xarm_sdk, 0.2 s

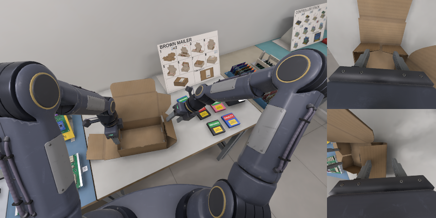R 464 -140 904, 14 51 -85, 10 -86 -50, 55. L 436 140 883, 1 0 -100, 100 1 1, 63. Base. Head -10 52. Camera 44 -14 1544, 61 -11 -79, -17 -98 0
right.set_servo_cartesian([464.1, -139.6, 903.7, -149.2, -9.8, 1.1])
right.set_gripper_position(426)
left.set_servo_cartesian([436.5, 140.2, 883.4, 179.3, -0.2, 90.7])
left.set_gripper_position(486)
base.move(0.0, 0.0, 0.0)
head.move(-10.0, 51.9)

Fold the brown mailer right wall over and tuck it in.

right.set_servo_cartesian([465.7, -111.1, 895.9, -149.1, -9.8, 1.1])
right.set_gripper_position(427)
left.set_servo_cartesian([434.8, 140.5, 870.0, 180.0, -0.1, 90.5])
left.set_gripper_position(510)
base.move(-0.1, 0.1, 0.0)
head.move(-10.2, 51.9)
